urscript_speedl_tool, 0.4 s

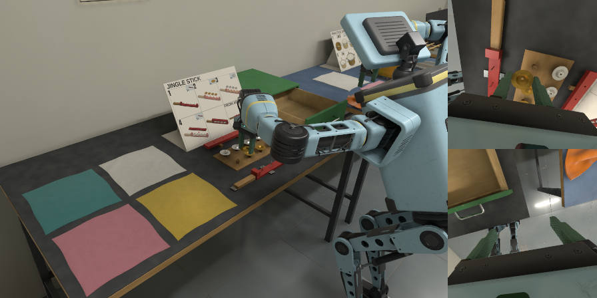R 708 519 1553, 0 100 0, 76 0 65, 110. L 108 659 1125, -1 100 1, -69 -1 73, 42. Base. Camera 749, 2 51 86, 100 -3 0

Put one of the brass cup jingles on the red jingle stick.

speedl(in_tool([0.000, 0.000, 0.000, 0.00, 0.00, 0.00]), a=5) # right
rq_move(0) # right
speedl(in_tool([-0.030, -0.135, -0.031, 0.02, 0.00, 0.00]), a=5) # left
rq_move(168) # left
set_base([0.000, 0.000, 0.000])
